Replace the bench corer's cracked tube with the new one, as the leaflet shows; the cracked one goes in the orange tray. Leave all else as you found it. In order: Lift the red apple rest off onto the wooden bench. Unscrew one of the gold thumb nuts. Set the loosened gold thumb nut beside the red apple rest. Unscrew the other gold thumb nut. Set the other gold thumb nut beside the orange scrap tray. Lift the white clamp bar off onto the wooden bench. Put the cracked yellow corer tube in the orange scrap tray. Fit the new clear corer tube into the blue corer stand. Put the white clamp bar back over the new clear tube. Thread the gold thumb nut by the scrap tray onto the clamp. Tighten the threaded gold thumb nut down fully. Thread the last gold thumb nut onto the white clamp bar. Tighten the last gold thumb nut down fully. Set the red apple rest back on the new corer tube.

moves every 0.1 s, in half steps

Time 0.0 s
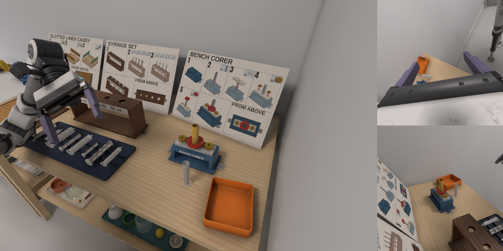C537 R435571342548553430413541472110e348608388

hold
R500494500
R500482500e500482500
R500468500e500466500
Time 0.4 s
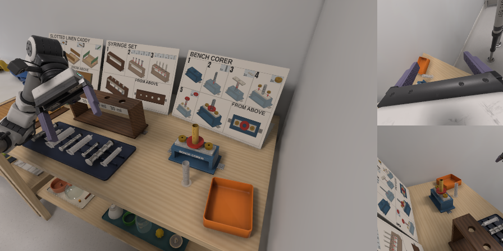C537 R435568342548553430413541472110e348606388

R500454500e502456501
R500450500e503452503
R500454500e502454501
R500460500e500460500
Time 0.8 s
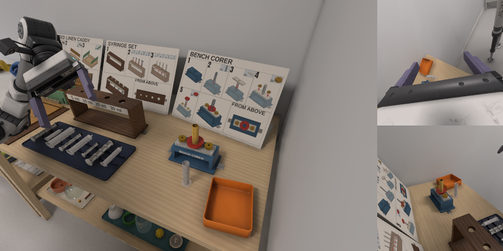C537 R435558342548553430413541472110e349596388

R500462500e500462500
R500464500e500464500
R500466500e500466500
R500470500e498468499
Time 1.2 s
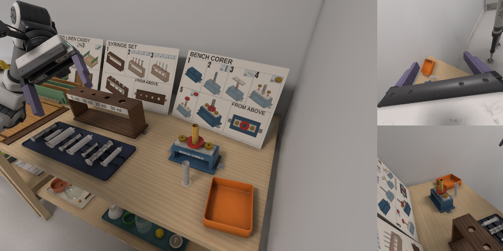C537 R435551342548553430413541472110e349588389

R500480500e497478495
hold
hold
hold
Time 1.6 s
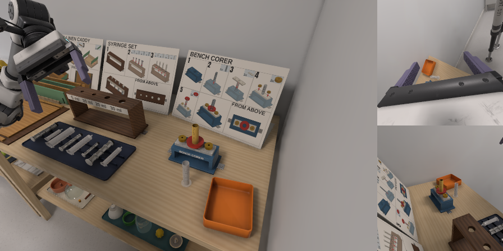C537 R435549342548553430413541472110e348586388

hold
hold
B499497500
B495490500
B490481500
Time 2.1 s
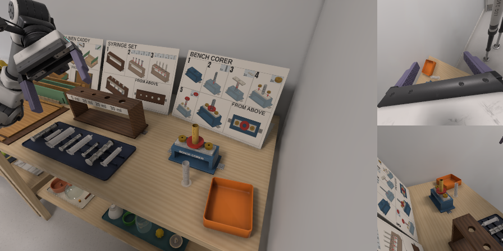C537 R436549342548553430413541472110e350585387

B485473500
B483469500
R501500498 B484469500
B487474500
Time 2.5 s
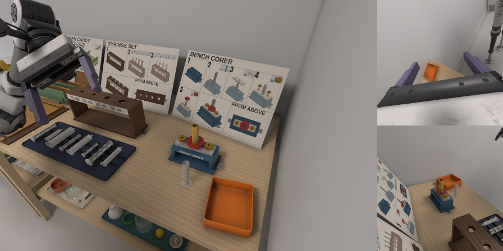C537 R446549330548553430413541472110e359585376

B491482500
hold
hold
hold
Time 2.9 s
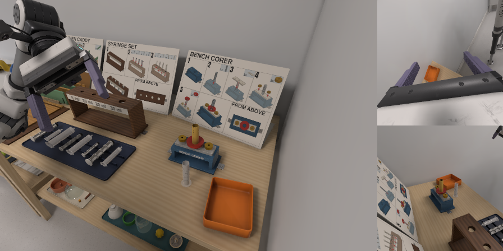C537 R450549327548553430413541472110e362585372

hold
hold
hold
hold
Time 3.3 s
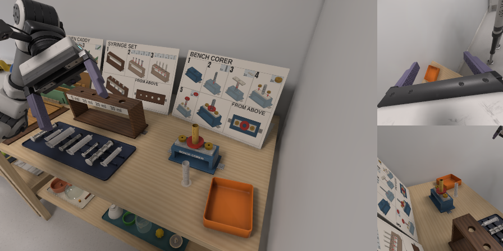C537 R449549327548553430413541472110e362585373

R509504508
R520512517500496503500
R534520531499486507500
R546528544500474513495
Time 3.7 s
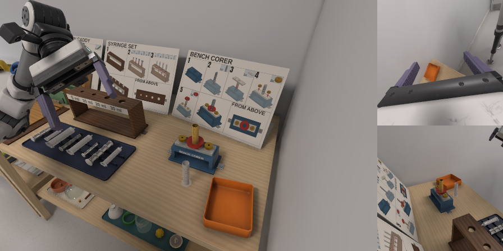C537 R454551330550554432414539468110e363585373

R559534554499458517500
R566540561496446520492
R567540564495440519500
R567540567493436518497
